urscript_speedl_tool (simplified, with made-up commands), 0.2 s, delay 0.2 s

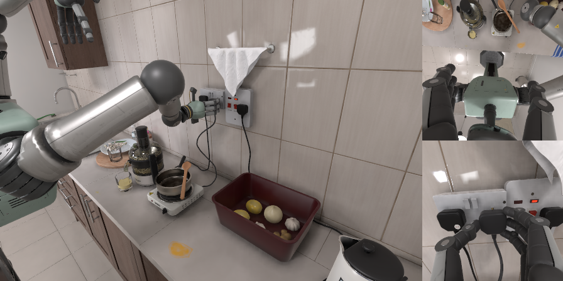R -6 256 986, 69 0 73, 73 -1 -69, 42, tips 0 -29 144, 23 27 146, 0 30 146, -23 19 146. L -412 -35 767, 0 100 0, 74 0 -68, 126, tips 0 76 145, 23 -74 147, 0 -74 147, -23 -74 147. Camera 698, -2 41 91, 100 5 0

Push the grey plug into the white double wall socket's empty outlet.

right: speedl(in_tool([-0.002, -0.001, 0.009, 0.00, 0.00, 0.00]), a=5)
right: rq_move(199)
right: set_thumb([0.000, 0.000, 0.000])
right: set_index([0.000, 0.000, 0.000])
right: set_middle([0.000, 0.000, 0.000])
right: set_ring([0.000, 0.000, 0.000])
left: speedl(in_tool([0.000, 0.001, 0.000, 0.00, 0.00, 0.00]), a=5)
left: rq_move(0)
left: set_thumb([0.000, 0.000, 0.000])
left: set_index([0.000, 0.000, 0.000])
left: set_middle([0.000, 0.000, 0.000])
left: set_ring([0.000, 0.000, 0.000])
